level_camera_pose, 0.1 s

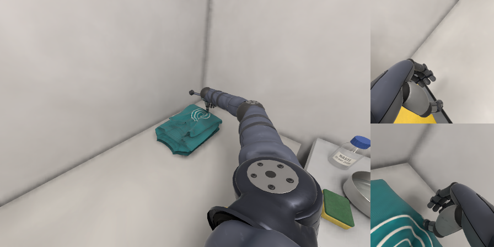R 167 502 821, 9 98 17, 42 -20 88, 25, tips 15 26 124, 21 66 125, 4 66 125, -13 66 122, -28 68 110. L -492 419 -143, 0 100 0, 46 0 -89, 43, tips 15 -18 124, 21 -75 125, 4 -76 125, -12 -76 122, -28 -78 110. Base. Head -48 38. Camera 1402, 0 62 79, 100 0 0
R542625455509598517542480588025t500500500i500500500m500500500r500500500l500500500 L377605214500600500546500411043t500500500i500500500m500500500r500500500l500500500 B500500500 E500500

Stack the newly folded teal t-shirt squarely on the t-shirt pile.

R542623455510597521540477589031t500497500i500504500m500504500r500503500l500504500
